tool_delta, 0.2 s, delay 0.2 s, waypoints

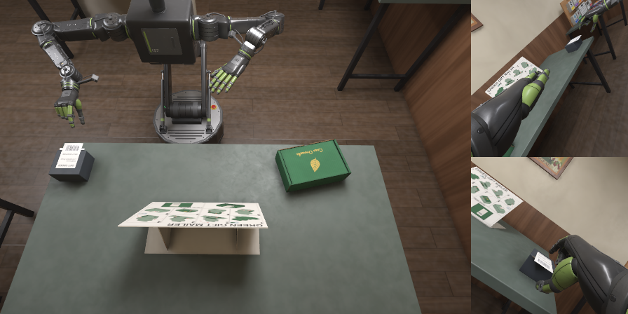R -650 869 608, 13 70 -70, 10 -71 -70, 46, tips 15 5 125, 15 88 126, 6 44 74, -10 40 66, -22 39 60. L -34 824 774, -22 94 -25, 61 34 72, 29, tips 55 -104 74, 27 -143 97, 4 -153 102, -18 -145 97, -40 -123 85. Base. Camera 1763, 1 89 46, 100 -1 0

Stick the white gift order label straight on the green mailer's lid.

R489507503481488521488t500511500i500493500m500500500r500500500l500500500 L500500500500500501501t499500501i501500500m500500499r500501500l499500500 B500499500
